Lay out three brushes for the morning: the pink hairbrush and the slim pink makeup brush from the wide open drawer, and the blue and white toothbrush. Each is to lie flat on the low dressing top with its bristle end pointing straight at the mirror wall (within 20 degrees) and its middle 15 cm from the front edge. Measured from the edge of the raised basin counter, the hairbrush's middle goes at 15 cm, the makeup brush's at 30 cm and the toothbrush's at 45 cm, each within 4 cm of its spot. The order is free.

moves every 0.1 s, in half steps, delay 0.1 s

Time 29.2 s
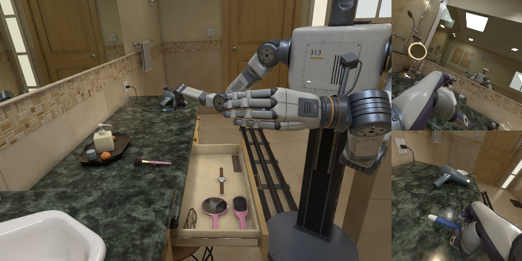C523 R457631639461591514522494597002t518534606i518557608m506544566r490541560l479540553e532593551 L523541375427526563567542561096t515512623i521394624m504394625r487393622l472396602e614593407

R497496457515466493500
R496494455514466492500m500500501r499501500
R496494455514466492500
R497494457514466492500
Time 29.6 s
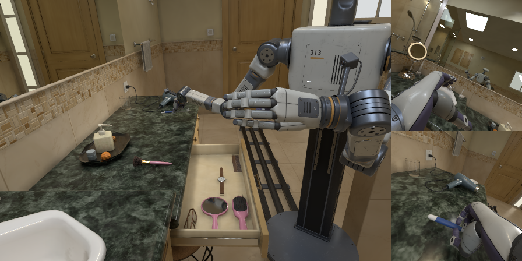C523 R456630629463592515497483598002t518534606i518557608m506544566r490541559l479540553e540600547 L523541375427526563567542561096t515512623i521394624m504394625r487393622l472396602e614593407

R497494457515466493500e552518506
R496494455514464495500
R498496454512464493500
R496494455514466492500t500503498i501496498m500500499r500500499
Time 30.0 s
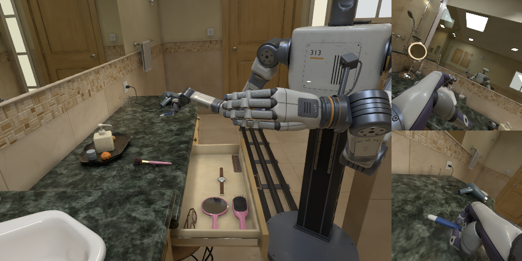C523 R455629620464592516472473592002t518534606i518557608m507544567r490541560l478540553e550604547 L523541375427526563567542561096t515512623i521394624m504394625r487393622l472396602e614593407

R497494457514466492500t500502499l500501500
R497494457512464493500i501497499
R497496457511464491500i500496498
R496494455511466491500l501500500
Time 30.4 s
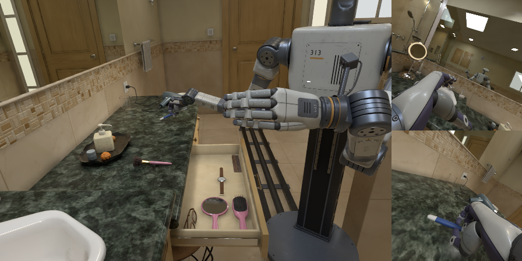C523 R455628610465592516448467578002t518534606i519557608m507544566r490541559l478541553e559605550 L523541375427526563567542561096t515512623i521394624m504394625r487393622l472396602e614593407

R496494455512466493500
R496494455512464493500i501497498m500500501
R497496457511464491500
R497496457511464491500
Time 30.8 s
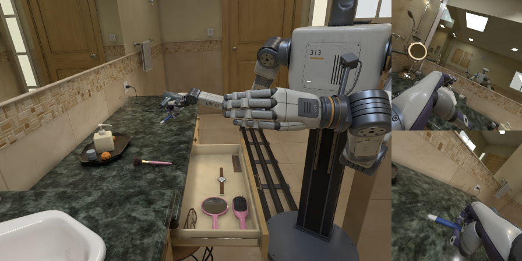C523 R454626601467593516428464559002t518534606i518557608m507544566r490541559l479541553e567602556 L523541375427526563567542561096t515512623i521394624m504394625r487393622l472396602e614593407

R497496457511464491500
R494496456511466491500
R494496456510466490500
R496498455510464490500
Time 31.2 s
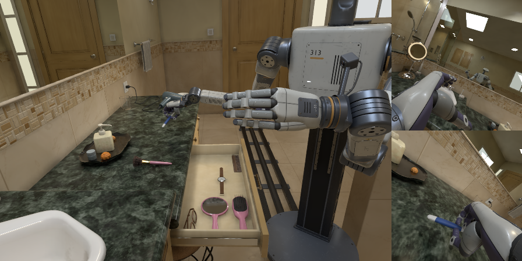C523 R453626591469594516413465535002t518534606i519557608m507544567r490541559l479541553e571597564 L523541375427526563567542561096t515512623i521394624m504394625r487393622l472396602e614593407

R497498457508464491500
R497498457508464491500
R496498455507464490500
R496500455507464490500
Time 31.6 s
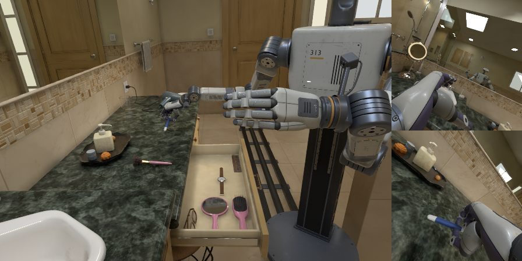C523 R452625582472595515405470508002t518534606i519557608m507544567r490541559l479541553e572588573 L523541375427526563567542561096t515512623i521394624m504394625r487393622l472396602e614593407

R496502458507464490500
R497504457506464491500e478460527
R497502457504464489500i500496498m500500499e477484510
R496502458504464489500i500497499e476494501
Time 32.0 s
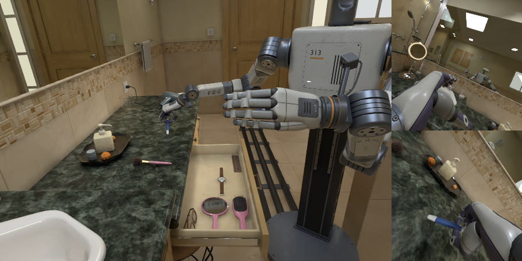C523 R452626572475596513404478481002t518534606i519557608m507544567r490541559l479541553e568578581 L523541375427526563567542561096t515512623i521394624m504394625r487393622l472396602e614593407

R494502456506464491500e473498498
R496504455503464490500e471500495
R496502455503462490500m500500501r500500501e468494497
R496502458503462490500
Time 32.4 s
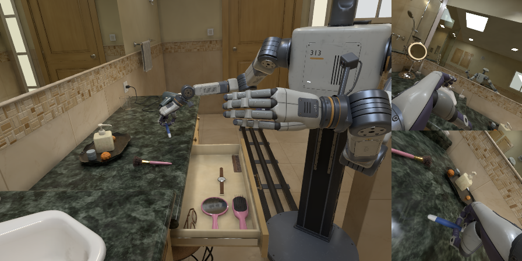C523 R451627563479597511412486455002t518534606i518557608m507544566r490541559l479541553e562577581 L523541375427526563567542561096t515512623i521394624m504394625r487393622l472396602e614593407

R496504458503464490500
R497504457503464490500
R496504455503462490500
R494504456501462492500
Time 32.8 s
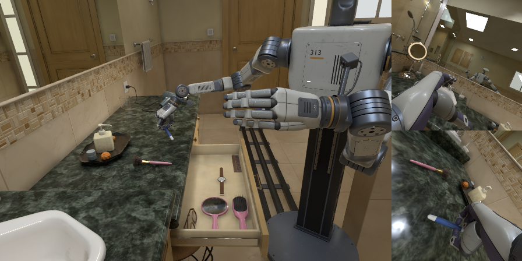C523 R450627553484598508427493432002t518534606i518557608m507544567r490541560l479541553e554574581 L523541375427526563567542561096t515512623i521394624m504394625r487393622l472396602e614593407

R494502456502464493500
R497504457501464492500
R497504457501462492500
R496502458500462493500
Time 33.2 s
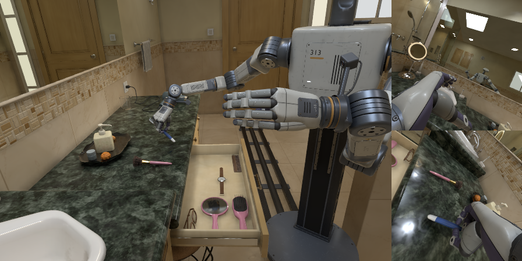C523 R450628544488599505448498415002t518534606i518557608m507544567r490541560l479541553e545572579 L523541375427526563567542561096t515512623i521394624m504394625r487393622l472396602e614593407

R494502456500464493500
R496506455500464493500
R496512455499462496500
R498524461501466504500
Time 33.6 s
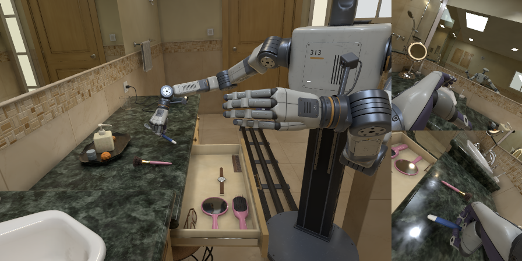C523 R449629534492600503473500404002t518534606i518557608m507544567r490541560l479541553e534571574 L523541375427526563567542561096t515512623i521394624m504394625r487393622l472396602e614593407

R499536468501472512500
R501546482501484517500e506520491
R501548492500494520500
R502540499501500517500t500503499i501495498
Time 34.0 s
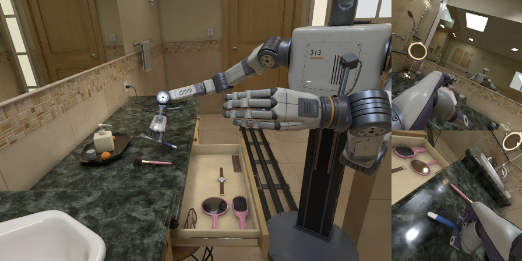C523 R448636527485599501493500400001t518534606i518557608m507544567r490541560l479541553e531573570 L523541375427526563567542561096t515512623i521394624m504394625r487393622l472396602e614593407

R500528500501500514500t500502499i500497498
R500516500t500501500i500499500
R500506500t500499500i500501500
Rt500497500i500504500
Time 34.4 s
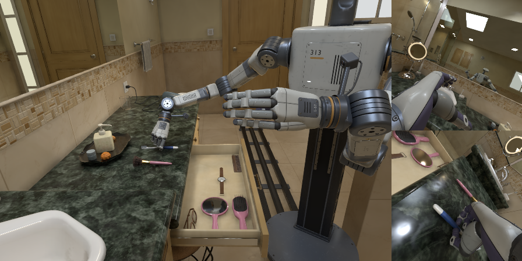C523 R448642527475597502494500400002t518534606i518557608m507544567r490541560l479541553e535577570 L523541375427526563567542561096t515512623i521394624m504394625r487393622l472396602e614593407

Rt500494500i499506500
Rt499490501i498512500m500500502r500500502l500499502
Rt499492501i498513500m500500505r500498503l500500503
Rt500498500i499511500m500500506r500498504
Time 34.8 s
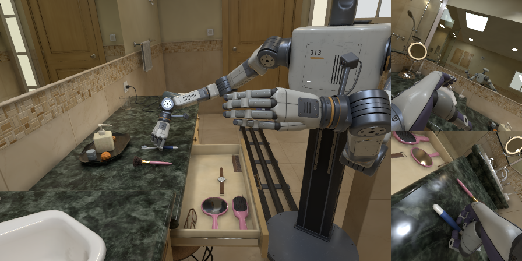C523 R448643527475597502494500400010t518528606i518562607m507544567r490541560l479541554e535577570 L523541375427526563567542561096t515512623i521394624m504394625r487393622l472396602e614593407

Ri499507500l500500503
Ri500498500m500500503r500500503l501498503
Rt500503499i501494500m500500499r500501500l501499501
Rt500502499m500500497r500501498l501500498
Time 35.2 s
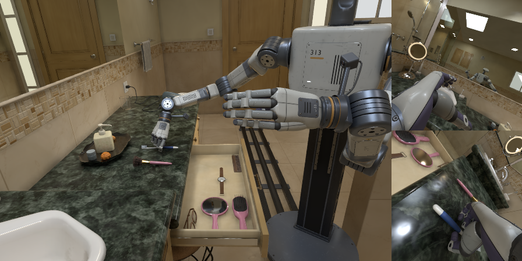C523 R448643527475597502494500400017t517526606i517572607m507544573r490539564l478540558e535577570 L523541375427526563567542561096t515512623i521394624m504394625r487393622l472396602e614593407

Rt500502499i501495499r500500497
R500498500m500500498r500500498
R500480500i499500500r500500499l500499500
R502456499500502500500t499497501i499504501m500500502r500500502l500500502
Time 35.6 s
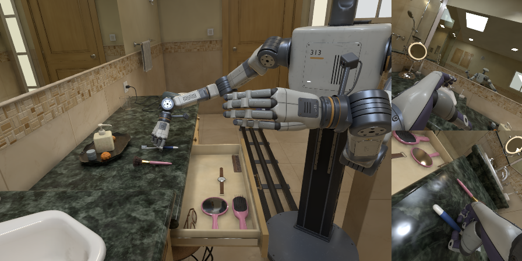C523 R448643527475597502494500400011t517528605i518565606m507544570r490540562l479540556e535577570 L523541375427526563567542561096t515512623i521394624m504394625r487393622l472396602e614593407

R513438487500506500500t499495501i499506501m500500504l500499503
R528436474496512498500t499493501i499507501
R546458452493522498500t498488506i498516509r500500502l500500502
R563482434492530496500t499485514i498520518l500500501
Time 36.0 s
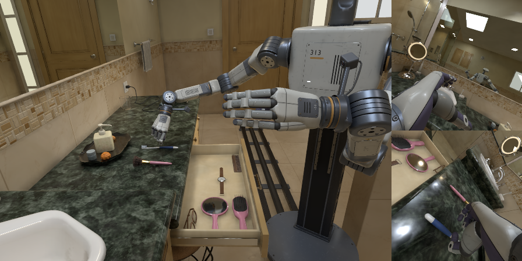C523 R451631525475597502489499401018t517524606i517570607m507544574r490540564l479539558e538574574 L523541375427526563567542561096t515512623i521394624m504394625r487393622l472396602e614593407

R573498424489534496500t499484517
R573500424489536496500t500488512
R573502424491536494500t501495505
R573500424491536494500t500499501
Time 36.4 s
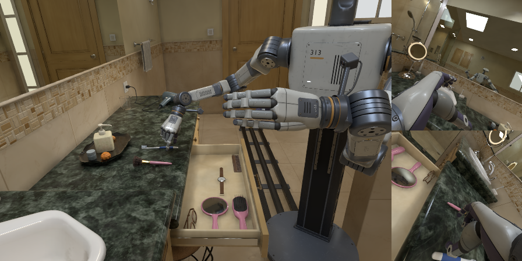C523 R465629510478598501466494406047t515505623i515591625m507544574r490540565l478539559e549577577 L523541375427526563567542561096t515512623i521394624m504394625r487393622l472396602e614593407

R571500425489534496500t500499500
R571500425491534494500t499499500
R571500425491536494500
R572500423492536496500
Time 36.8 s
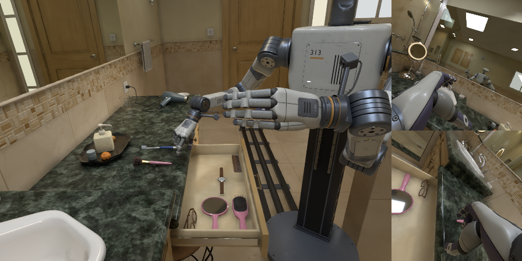C523 R481629494482598500443489419048t516504625i515590625m507544574r490540565l478539559e560588572 L523541375427526563567542561096t515512623i521394624m504394625r487393622l472396602e614593407

R571502425494536495500
R570502427494536495500
R567504426495536494500e561556405
R566510425498536494500e533538424
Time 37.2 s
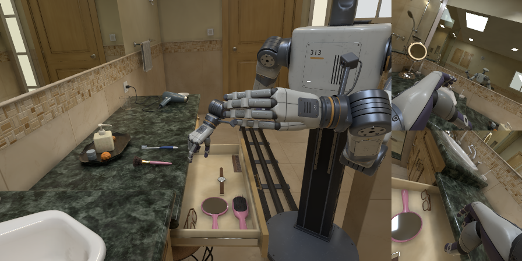C523 R496629477485599498423487438049t515503625i515590625m507544574r490540565l478539559e575604554 L523541375427526563567542561096t515512623i521394624m504394625r487393622l472396602e614593407

R561520425501536494500e506528442
R555528430504534495500e490522447
R551538431505534494500e477522440
R545544430508534494500e466520436
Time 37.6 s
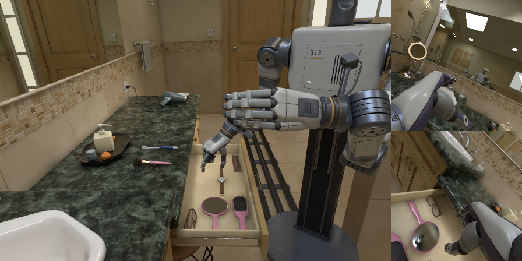C523 R510633461490599501409491460049t515503625i515590625m507544574r490540565l478539559e578611539 L523541375427526563567542561096t515512623i521394624m504394625r487393622l472396602e614593407

R541552431511534494500e457518430
R537556434512534493500e452514424
R534558436514532495500e467512414
R532556440514530495500e498510406
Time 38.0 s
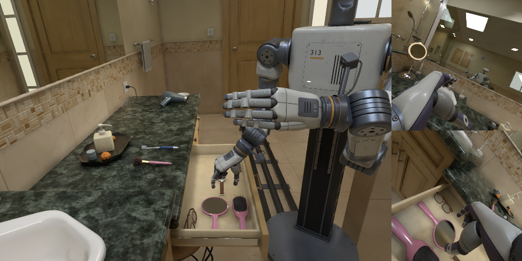C523 R519644447495599511401497484049t515503625i515590625m507544574r490540565l478539559e570615524 L523541375427526563567542561096t515512623i521394624m504394625r487393622l472396602e614593407

R530550447512528496500e518506411
R526542455510522497500
R513524475506512501500
R504508492
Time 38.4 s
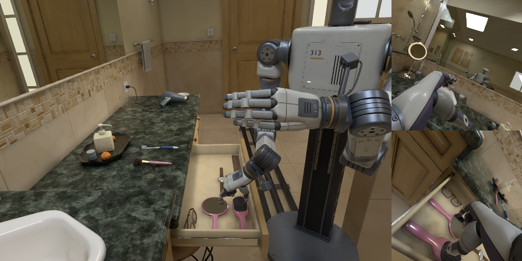C523 R526655436501598520400500504049t515503625i515590625m507544574r490540565l478539559e571616506 L523541375427526563567542561096t515512623i521394624m504394625r487393622l472396602e614593407

hold
hold
R496512508500500497500
R493526513500502497500
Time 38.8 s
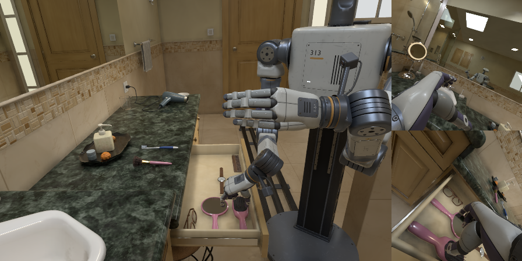C523 R526656435501598521400499506049t515503625i515590625m507544574r490540565l478539559e572616504 L523541375427526563567542561096t515512623i521394624m504394625r487393622l472396602e614593407

R496540511
R502546506
R508546501
R512544499
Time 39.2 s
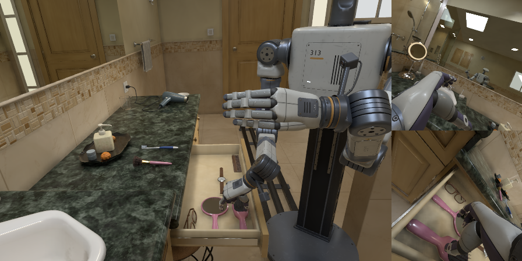C523 R526663437502598521400500507049t515503625i515590625m507544574r490540565l478539559e572616505 L523541375427526563567542561096t515512623i521394624m504394625r487393622l472396602e614593407

R509538498e488500504
R506532501e475500507
R501526502e481498505
R500520500499500498500e491498502
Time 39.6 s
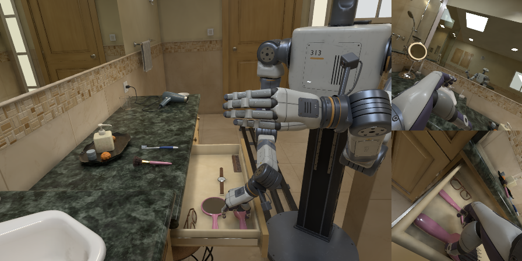C523 R528672437502598521400500507049t515503625i515590625m507544574r490540565l478539559e571616506 L523541375427526563567542561096t515512623i521394624m504394625r487393622l472396602e614593407

R493510500e487500500
R486504501e478500501
R480500500e474498502
R480500500e474498502
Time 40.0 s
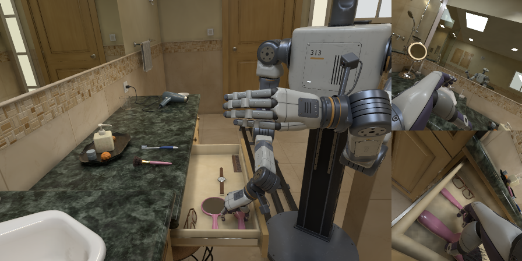C523 R526674437502598521400501507049t515503625i515590625m507544574r490540565l478539559e567616506 L523541375427526563567542561096t515512623i521394624m504394625r487393622l472396602e614593407

R484500502e481498502
R488498501
hold
R500500500
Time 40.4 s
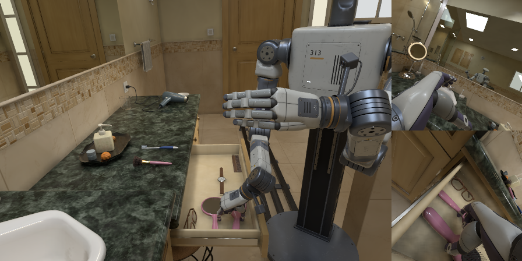C523 R523674437502598521400501507049t515503625i515590625m507544574r490540565l478539559e563616507 L523541375427526563567542561096t515512623i521394624m504394625r487393622l472396602e614593407

R514498499
R529496498t500501498i500497496
R524498499500504500500t501508493i501488482
R509500498500510500500t501512484
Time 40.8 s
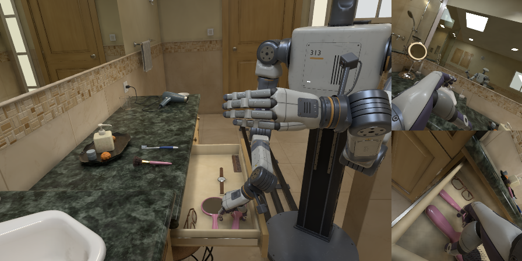C523 R525674437502598521400501507048t515504624i515589625m507544574r490540565l478539559e565616507 L523541375427526563567542561096t515512623i521394624m504394625r487393622l472396602e614593407

R500500500500514500500t500510484i501491487
R500500500500516500500t500509488i500497496
R500500500500518500500t500503495i501495499
R500500500500516500500t501504498
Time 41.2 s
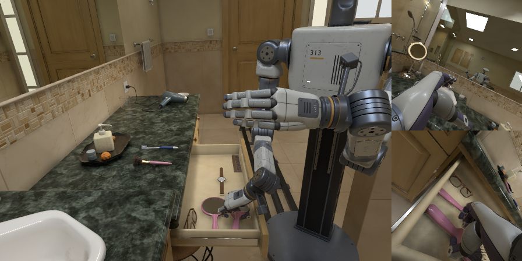C523 R527674437504598520401501516028t516517608i516576607m507544574r490540565l478539559e567616504 L523541375427526563567542561096t515512623i521394624m504394625r487393622l472396602e614593407

R499500498500510500500i500498500
R499500498500506500500t501509498i501493498m500500498r500501498l501500498
Rt500501500i500497500m499500500r500501500l501500500
Rt500506499i501492498m500500498r500501498l500500498
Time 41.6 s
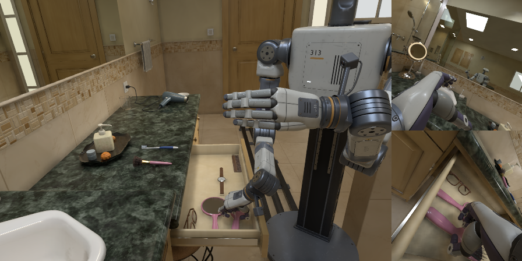C523 R527674436506598520403501525021t517522606i517572607m507544574r490540565l479539559e568616502 L523541375427526563567542561096t515512623i521394624m504394625r487393622l472396602e614593407

Rt500497501i500504501m500500501r500500502l500500501
Ri499504501
R501502504
R505510514501498502500
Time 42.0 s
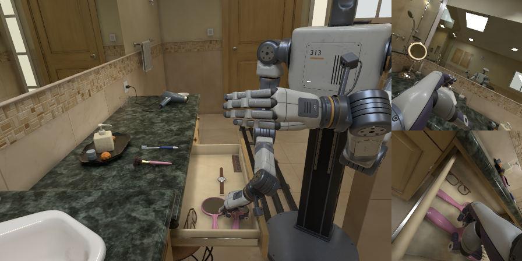C523 R527674437506598520403501525019t517523606i517570607m506544574r490540566l479539559e568616501 L523541375427526563567542561096t515512623i521394624m504394625r487393622l472396602e614593407

R511520521
R511526517501498502500
R505524506
R500514500
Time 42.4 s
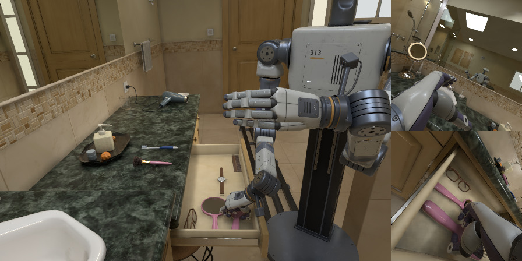C523 R528677440505598520403500524021t517522606i517572607m506544574r490540566l479539559e569616504 L523541375427526563567542561096t515512623i521394624m504394625r487393622l472396602e614593407

hold
R500500500
Rt501506500i501494500
Rt500512500i501488500
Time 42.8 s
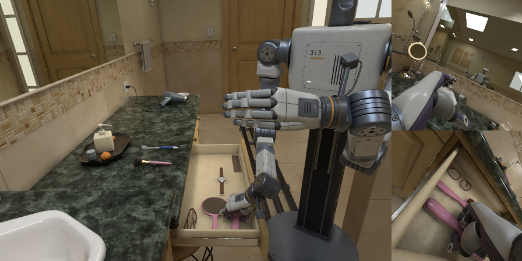C523 R528679440505598521403500524021t517522606i517572607m506544574r490540566l479539559e569616504 L523541375427526563567542561096t515512623i521394624m504394625r487393622l472396602e614593407

hold
Rt500508500i501493500
Rt500501498i501494497m500500499r500500499l500500499
Rt501508494i502487492m500500497r500500497l500500497
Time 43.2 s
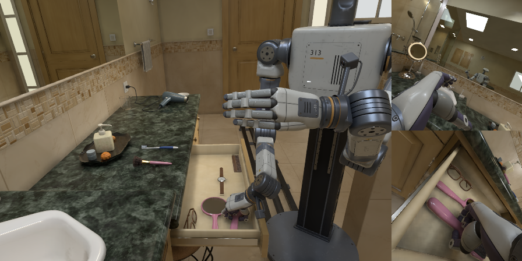C523 R528679440505598520403500524010t517530607i517565609m506544574r490540566l479539559e569616504 L523541375427526563567542561096t515512623i521394624m504394625r487393622l472396602e614593407

R500500500t502515491i504482488l501500497
R498484501i503484490m500500497r500500497
R497466502t502519492i504480489m500500497r500500497l501501498
R494448505t502517493i503482490m500500497l500500498
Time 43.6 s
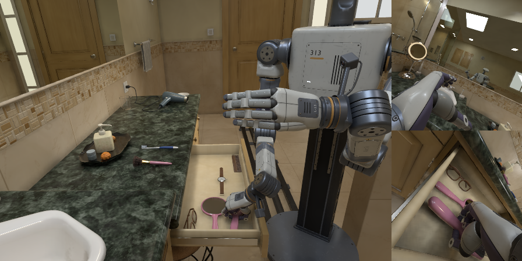C523 R528677440505598521403500524008t518530605i521562607m506544571r490540563l479539556e569616504 L523541375427526563567542561096t515512623i521394624m504394625r487393622l472396602e614593407

R489432509t502515494i500483492m500500497r500500497l500500498e487500515
R486426511t502517492i502481489m500500497r500500497l500500498e481500515
R486430511t502518491i504480488m500500497l500501498
R490458507m500500497r500501497l500501498
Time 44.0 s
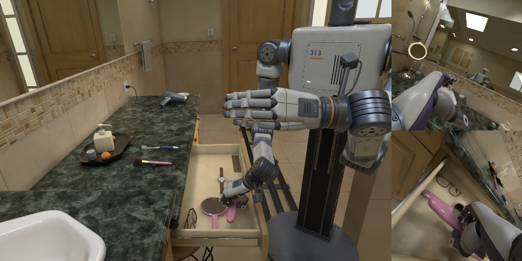C523 R526663442505598520403500524007t518531606i519562608m506544567r491540559l479540554e567616507 L523541375427526563567542561096t515512623i521394624m504394625r487393622l472396602e614593407

R497484502m500500497l500501498
hold
R499500498m500501498r499501499l500501499
hold
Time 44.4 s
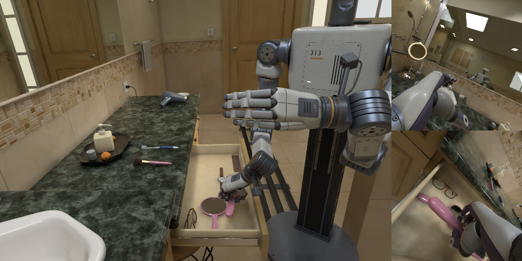C523 R525659443505598520403500524007t518531606i518562608m506544563r491541557l479541551e566616508 L523541375427526563567542561096t515512623i521394624m504394625r487393622l472396602e614593407

hold
R510474500497490500500r500501499
R520448500492480499500
R528428501487472500500
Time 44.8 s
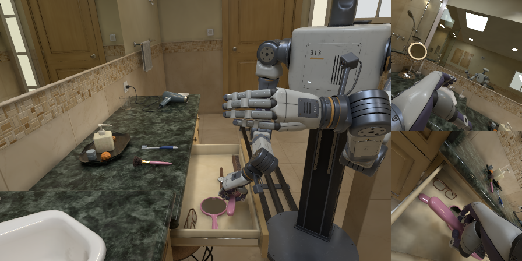C523 R526655442504598519402500519008t518531606i518562608m506545562r490542556l478541551e566616509 L523541375427526563567542561096t515512623i521394624m504394625r487393622l472396602e614593407

R531416501486468501500
R533410500486466501500e484496538
R533412500487466503500e477494533
R524418502488464504500
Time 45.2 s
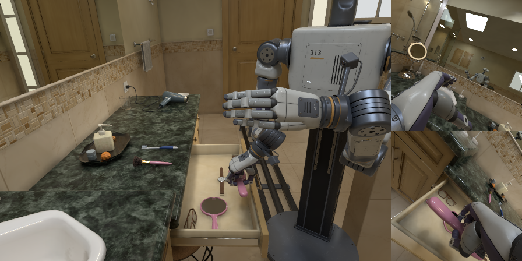C523 R533638442500600509400500495008t518531606i518562608m506545562r490542556l478541551e565616517 L523541375427526563567542561096t515512623i521394624m504394625r487393622l472396602e614593407

R511428501490464503500e488496524
R491440502492462503500e491496524
R471454505494462505500e473490531
R446472509496464505500
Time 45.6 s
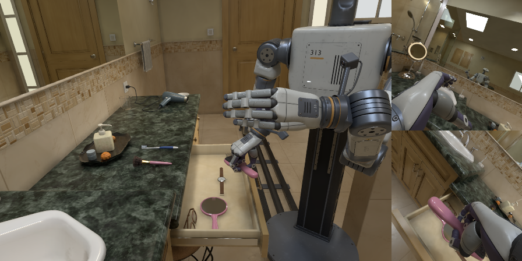C523 R533623442495600501405496468008t518531606i518562608m506545562r490542556l478541551e561615523 L523541375427526563567542561096t515512623i521394624m504394625r487393622l472396602e614593407

R427486510499464506500
R410496511502462506500
R403504511504462505500
R397508511504462505500
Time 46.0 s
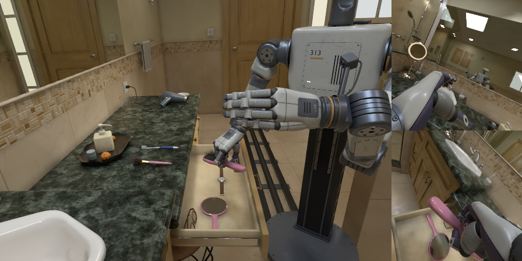C523 R517620444491600499418492443008t518531606i518562608m506545562r490542556l478541551e548609533 L523541375427526563567542561096t515512623i521394624m504394625r487393622l472396602e614593407

R396508512504464505500
R397508513505464506500
R396508512505462506500
R397508511506462505500
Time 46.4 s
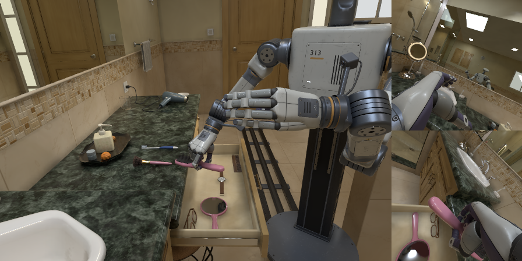C523 R495622447488599500437492423008t518531606i518562608m506545562r490542556l478541551e533598544 L523541375427526563567542561096t515512623i521394624m504394625r487393622l472396602e614593407

R396508512506464505500
R397510511505464504500
R397510511505464504500t502517492i504480487r500501500
R397508513506464505500
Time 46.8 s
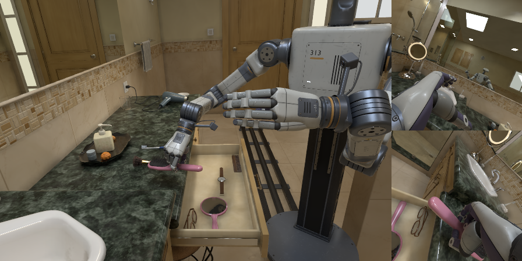C523 R473624449485599501461495408008t518531606i518562608m506545562r490542556l478541551e519584548 L523541375427526563567542561096t515512623i521394624m504394625r487393622l472396602e614593407

R399508512506464505500
R403518511506464505500
R412534510506466505500
R444558505505478504500
